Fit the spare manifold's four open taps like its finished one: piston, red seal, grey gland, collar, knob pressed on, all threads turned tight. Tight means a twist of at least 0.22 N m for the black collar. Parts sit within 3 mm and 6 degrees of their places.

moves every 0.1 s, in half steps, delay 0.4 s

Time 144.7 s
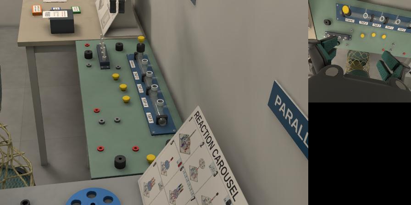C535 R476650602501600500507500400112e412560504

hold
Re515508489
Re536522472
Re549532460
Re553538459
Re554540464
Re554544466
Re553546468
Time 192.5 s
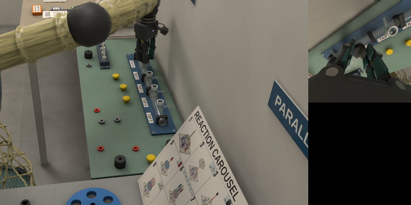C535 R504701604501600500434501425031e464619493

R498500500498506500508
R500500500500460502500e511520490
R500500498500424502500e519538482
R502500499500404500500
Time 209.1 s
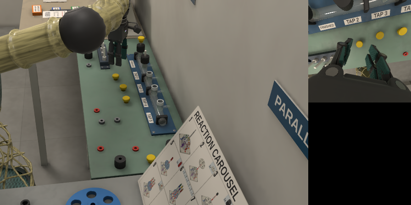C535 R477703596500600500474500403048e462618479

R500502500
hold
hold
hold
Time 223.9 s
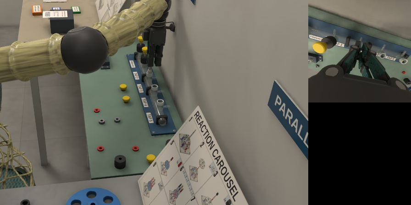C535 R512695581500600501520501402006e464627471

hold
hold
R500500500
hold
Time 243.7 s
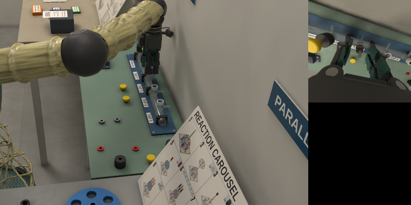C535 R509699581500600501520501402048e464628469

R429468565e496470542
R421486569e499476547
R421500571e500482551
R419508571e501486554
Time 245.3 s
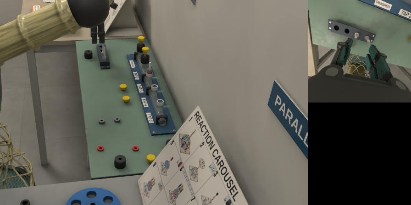C535 R452697630500600500520500402048e462615510

R496518501
R500508500
R500502500
hold
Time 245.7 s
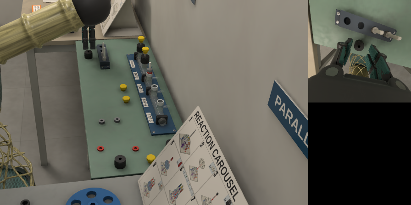C535 R443709638500600500520500402048e462619523

hold
hold
R500514502
R498530501
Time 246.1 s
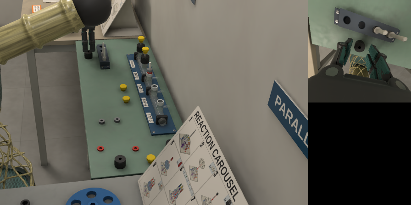C535 R443711638500600501520501402048e462620523

R498538500e506520508
R498538500e509524506
R500528500
R500514500
R500504500
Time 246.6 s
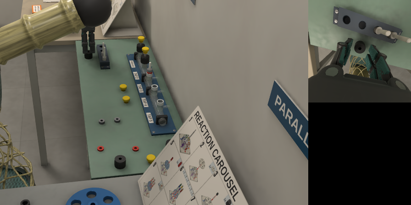C535 R443714639500600501520501402048e462621524

hold
R500500500500500500478
hold
R500500500
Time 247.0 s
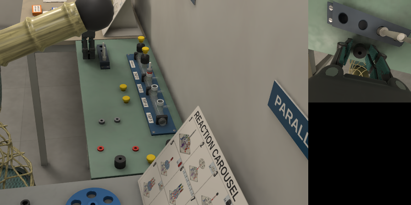C535 R443720639500600501520501402048e463624525

hold
hold
hold
R500488500
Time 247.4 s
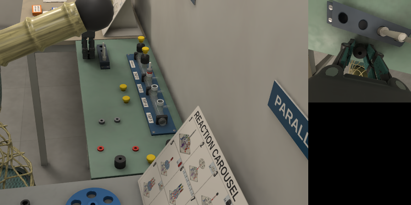C535 R443720639500600501520501402031e463624525

R500470498
R503444495e494478484
R511426490e492470473
R529420474e494470457
R547422460e498474442
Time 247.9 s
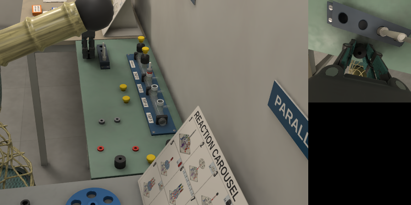C535 R443719639500600501520501402031e463624525

R558434446e500482434
R566446442e500488432
R571456439e500492432
R573462438e500496434
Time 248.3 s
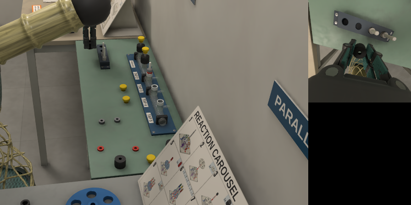C535 R446704636500600501520501402031e462618519

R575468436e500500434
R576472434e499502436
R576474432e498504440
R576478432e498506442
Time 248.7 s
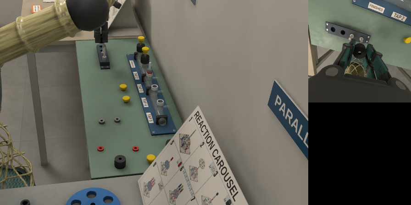C535 R460692623500600501520501402031e462615503

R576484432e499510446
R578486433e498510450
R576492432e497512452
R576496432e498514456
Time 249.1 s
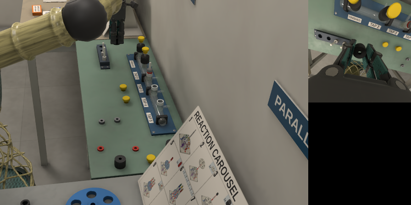C535 R475686610500600501520501402030e462615489

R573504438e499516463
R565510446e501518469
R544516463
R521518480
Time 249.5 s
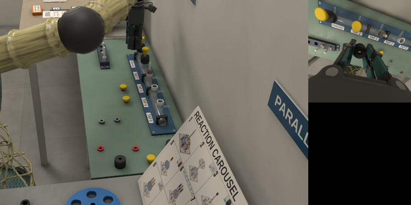C535 R494682593500600501520501402030e461618477

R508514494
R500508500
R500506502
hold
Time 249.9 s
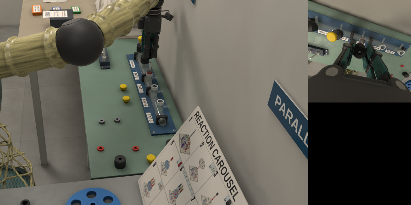C535 R508684581500600501520501402030e462622470

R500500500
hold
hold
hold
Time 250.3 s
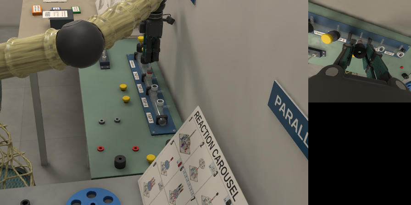C535 R509687581500600501520500402030e462623469

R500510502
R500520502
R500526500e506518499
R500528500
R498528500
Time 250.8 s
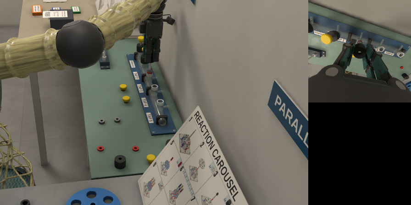C535 R509687580500600501520501402030e462623469

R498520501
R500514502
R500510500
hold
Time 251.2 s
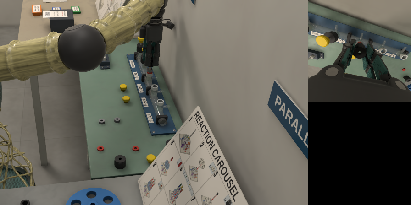C535 R509692581500600501520500402030e463626469

hold
hold
hold
R500508500
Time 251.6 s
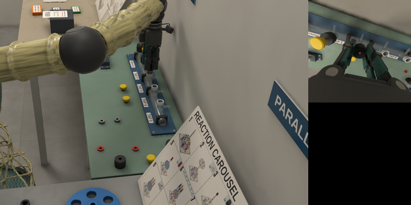C535 R509696581500600501520501402030e463627469

R500516500
R500520500e506514499
R500520502e506516499
R500516500
R500510500500506500500
